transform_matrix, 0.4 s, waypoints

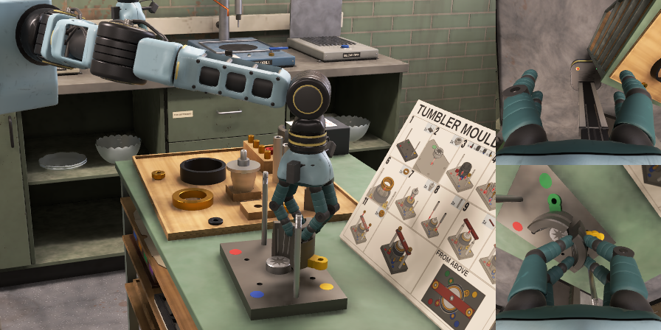R 197 -759 109, 0 1 -100, 27 -96 -1, 10, tips 18 -12 130, 19 14 131, -19 14 131, -19 -14 130. L 453 113 247, 0 0 -100, 0 -100 0, 112, tips 19 66 131, 19 -66 131, -19 -66 131, -19 66 131. Base. Camera -589 -1473 576, 64 69 -32, 74 -68 1
right matrix: 0.962 0.272 -0.001 0.197 0.272 -0.962 0.005 -0.759 0.000 -0.005 -1.000 0.109; gripper: 0.010; thumb: 0.018 -0.012 0.130; index: 0.019 0.014 0.131; middle: -0.019 0.014 0.131; ring: -0.019 -0.014 0.130
left matrix: 1.000 0.001 -0.002 0.453 0.001 -1.000 0.002 0.113 -0.002 -0.002 -1.000 0.247; gripper: 0.112; thumb: 0.019 0.066 0.131; index: 0.019 -0.066 0.131; middle: -0.019 -0.066 0.131; ring: -0.019 0.066 0.131
base: 0.000 0.000 0.000

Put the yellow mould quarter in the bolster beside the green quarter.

right matrix: 0.962 0.273 0.000 0.197 0.273 -0.962 0.005 -0.750 0.001 -0.005 -1.000 0.102; gripper: 0.000; thumb: 0.019 0.000 0.125; index: 0.018 -0.011 0.118; middle: -0.019 -0.010 0.119; ring: -0.019 0.008 0.119
left matrix: 1.000 0.001 -0.001 0.453 0.001 -1.000 0.002 0.114 -0.001 -0.002 -1.000 0.247
